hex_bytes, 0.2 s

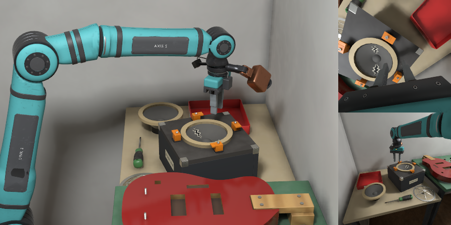R 140 850 1622, 0 100 0, 47 1 88, 34. Base. Camera 1814, -1 47 88, 100 2 0

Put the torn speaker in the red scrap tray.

7FF7FF891800800800BDB800800800
